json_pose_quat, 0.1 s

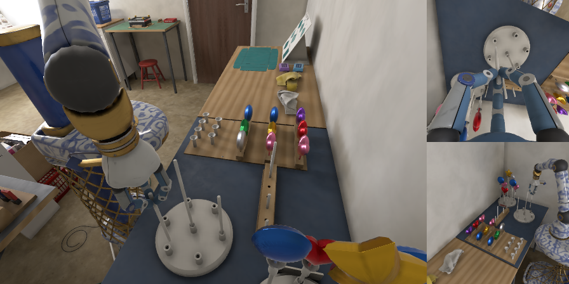R 398 -328 256, 3 6 -100, 25 97 6, 3, tips 0 -9 146, 8 5 148, -8 5 148. Base. Camera 601 -533 600, -23 73 -64, 97 24 -7
{"arm": {"position": [0.398, -0.328, 0.256], "rotation": [0.009, 0.127, 0.991, 0.031], "gripper": 0.003, "thumb": [0.000, -0.009, 0.146], "index": [0.008, 0.005, 0.148], "middle": [-0.008, 0.005, 0.148]}, "base": [0.000, 0.000, 0.000]}

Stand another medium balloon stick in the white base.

{"arm": {"position": [0.386, -0.332, 0.234], "rotation": [0.009, 0.127, 0.991, 0.029], "gripper": 0.000, "thumb": [0.000, -0.003, 0.143], "index": [-0.005, 0.001, 0.140], "middle": [0.006, 0.000, 0.139]}}
